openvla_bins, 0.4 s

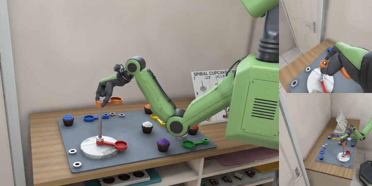R -164 39 1179, -37 93 4, -65 -29 71, 15, tips 15 25 124, 15 65 126, 6 45 63, -10 44 55. Base. Camera 671, 5 -94 -34

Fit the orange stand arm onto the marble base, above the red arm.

126 167 141 128 128 128 0 128 128 128 128 128 128 128 128 128 128 128 128 128 128 128
